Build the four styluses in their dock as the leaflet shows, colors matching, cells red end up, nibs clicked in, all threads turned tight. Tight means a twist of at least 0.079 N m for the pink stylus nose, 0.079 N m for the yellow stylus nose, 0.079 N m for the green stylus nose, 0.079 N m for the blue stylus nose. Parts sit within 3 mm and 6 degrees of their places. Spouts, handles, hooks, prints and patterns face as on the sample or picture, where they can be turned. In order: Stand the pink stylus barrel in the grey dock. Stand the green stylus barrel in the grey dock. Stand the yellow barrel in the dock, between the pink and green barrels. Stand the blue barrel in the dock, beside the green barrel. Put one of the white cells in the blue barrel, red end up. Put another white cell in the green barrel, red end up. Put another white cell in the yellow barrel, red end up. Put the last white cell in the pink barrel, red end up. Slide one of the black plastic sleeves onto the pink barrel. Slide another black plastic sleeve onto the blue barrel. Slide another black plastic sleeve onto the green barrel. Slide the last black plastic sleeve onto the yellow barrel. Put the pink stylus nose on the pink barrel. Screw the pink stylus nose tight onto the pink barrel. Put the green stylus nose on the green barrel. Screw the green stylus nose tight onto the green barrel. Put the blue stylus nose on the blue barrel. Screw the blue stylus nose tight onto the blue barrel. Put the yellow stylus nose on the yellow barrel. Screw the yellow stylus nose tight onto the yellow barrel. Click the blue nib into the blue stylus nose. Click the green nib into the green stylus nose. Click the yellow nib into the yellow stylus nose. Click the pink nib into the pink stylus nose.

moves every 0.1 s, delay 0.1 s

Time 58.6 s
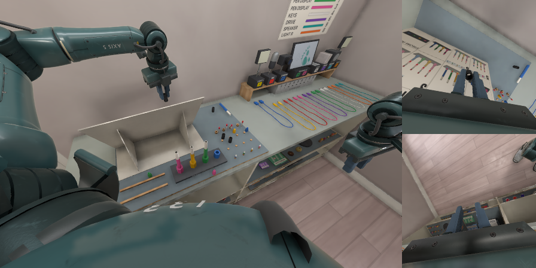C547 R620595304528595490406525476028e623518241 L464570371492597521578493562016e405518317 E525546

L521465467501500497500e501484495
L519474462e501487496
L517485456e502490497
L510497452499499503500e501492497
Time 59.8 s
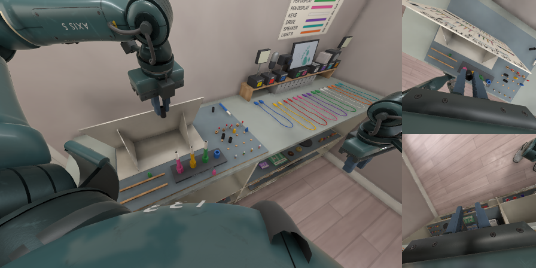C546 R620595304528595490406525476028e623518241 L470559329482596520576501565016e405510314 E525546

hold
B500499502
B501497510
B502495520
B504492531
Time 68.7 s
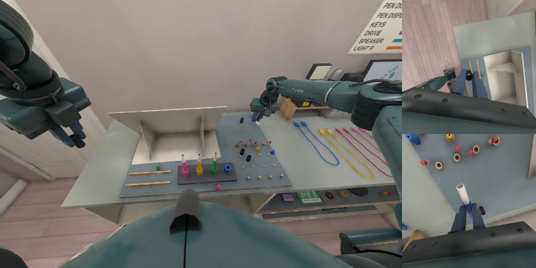C546 R569614383493599512400493505014e593538307 L425560301475596508534501594016e376510256 E496546

R476490466481505504500
R477491467481504503500
R477491466481504504500
R478492467482505504500
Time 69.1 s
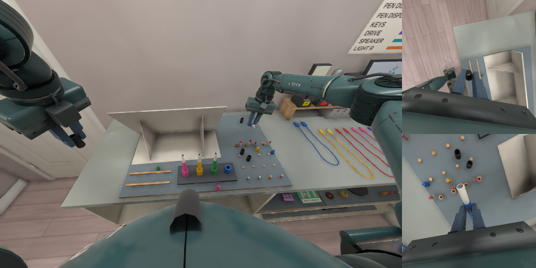C546 R560610370489599488401491514014e591536308 L425560301475596508534501594016e376510256 E496546

R478493467482505504500
R477494467481504504500
R477494466481504504500
R479495467482505503500e497503502
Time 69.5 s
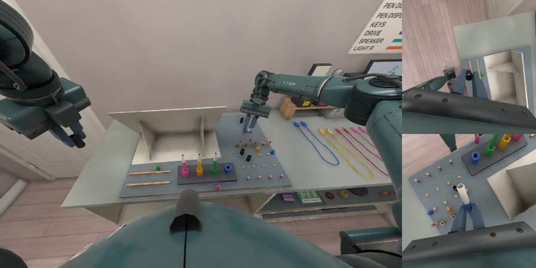C546 R549606354481590460404491525014e589538309 L425560301475596508534501594016e376510256 E496546

R479495466481505503500
R478496467482505504500
R477497467482505504500
R478497468482505504500
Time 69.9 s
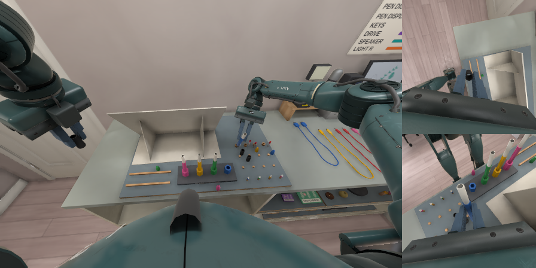C546 R540605339473575440406494534014e589541309 L425560301475596508534501594016e376511256 E496546

R479498468482504504500
R481500472484504503500
R485501477487504502500
R489503483491502502500
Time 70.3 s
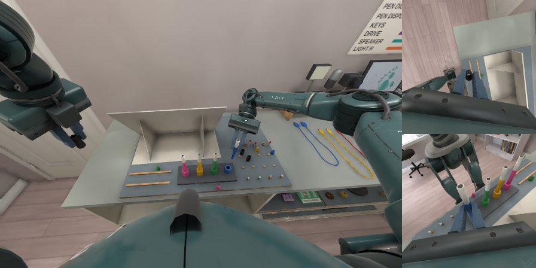C546 R532604328466559426409498540014e589546309 L425560301475596508534501594016e376511256 E496546

R493505489494501501500
R496503495497501501500
hold
hold
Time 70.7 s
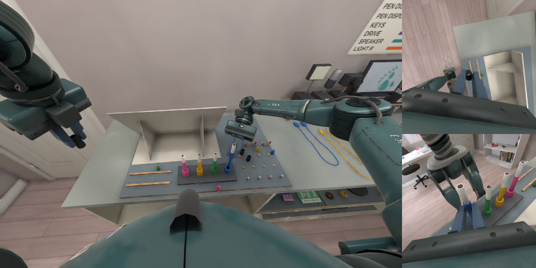C546 R528606322463550422410501543014e589549309 L425560301475596508534501594016e376511256 E496546

hold
R500504500
R500507500
R500508500
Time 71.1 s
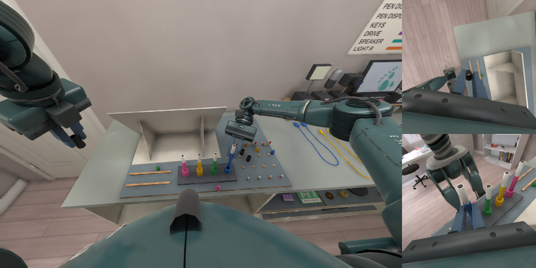C546 R529607322463550422410500543014e588550309 L425560301475596508534501594016e376511256 E496546

R500507500
R500507500
R500507500
R500509500
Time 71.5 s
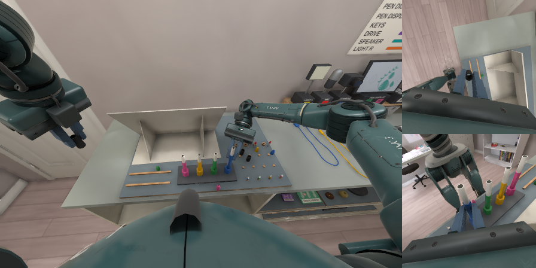C546 R528610322463550422410501543014e588551309 L425560301475596508534501594016e376511256 E496546

R500511500
R500511500
R500511500
R500510500
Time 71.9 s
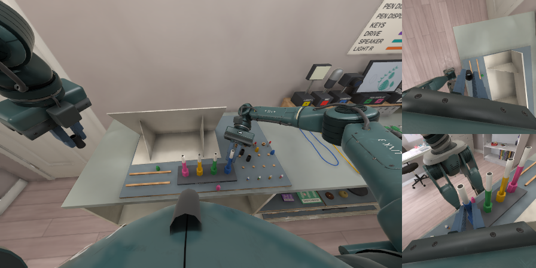C546 R529614322463550422410501543014e586553309 L425560301475596508534501594016e376511256 E496546

R500508500
hold
hold
R500501500500500500514
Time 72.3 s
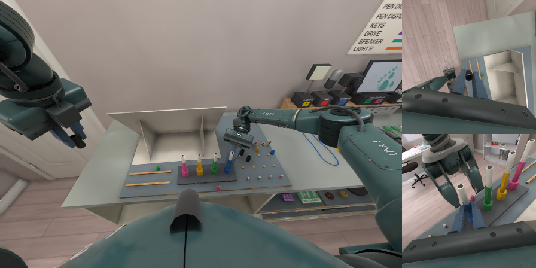C546 R528617322463550422410500543014e585555309 L425560301475596508534501594016e376511256 E496546

hold
hold
hold
R501499501
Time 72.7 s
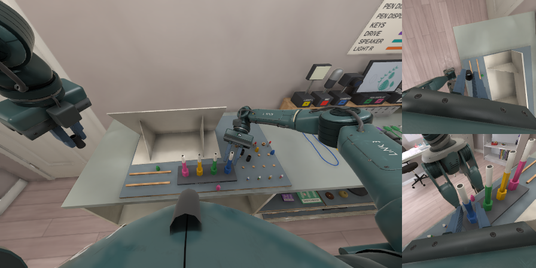C546 R528617322463550422410501543028e585555309 L425560301475596508534501594016e376511256 E496546

R504497507503500498500
R508495514507500496500
R511495520512500494500
R513496523516500493491e506479502
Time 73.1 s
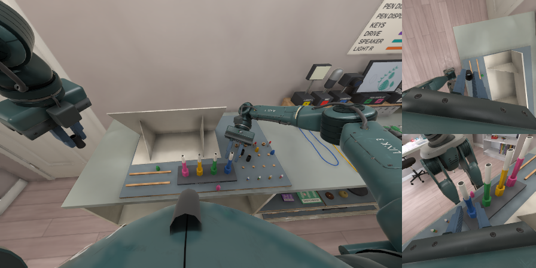C546 R531615327466560427410501543028e586551309 L425560301475596508534501594016e376511256 E496546

R513498524517500492500e506476500
R513499524517500492500e506479499
R513500524517500492500e506482498
R513501523517500491500e507485497
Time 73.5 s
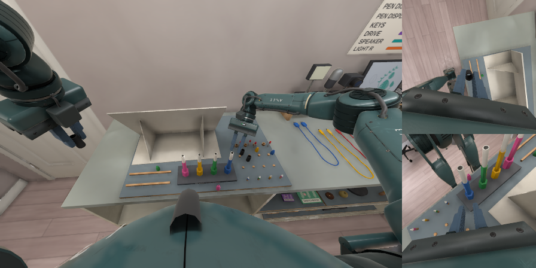C546 R537615338474580445410500543019e589542309 L425560301475596508534501594016e376511256 E496546

R513501522517500491500e506486498
R513503522517500492500e506486497
R513503523517500492500e505486497
R513504522517500492500e504489498
